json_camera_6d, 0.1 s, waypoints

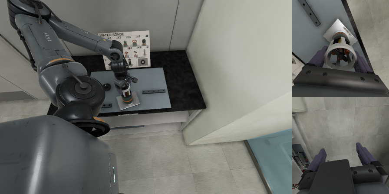R 350 653 530, 0 50 87, 21 85 -49, 94. L -140 -59 790, 0 50 87, -57 71 -41, 76. Base. Head 78 60. Camera 1623, 0 -50 -87
{"right": {"position": [0.350, 0.653, 0.530], "rotation": [0.979, -0.178, 0.103, 0.206, 0.848, -0.489], "gripper": 0.094}, "left": {"position": [-0.140, -0.059, 0.790], "rotation": [0.820, 0.499, -0.282, -0.573, 0.711, -0.408], "gripper": 0.076}, "base": [0.000, 0.000, 0.000], "head": [1.364, 1.047]}

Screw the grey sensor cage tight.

{"right": {"position": [0.351, 0.653, 0.529], "rotation": [0.979, -0.178, 0.102, 0.206, 0.847, -0.490], "gripper": 0.094}, "left": {"position": [-0.138, -0.055, 0.797], "rotation": [0.822, 0.495, -0.280, -0.569, 0.714, -0.409], "gripper": 0.066}, "base": [0.000, 0.000, 0.000], "head": [1.360, 1.046]}
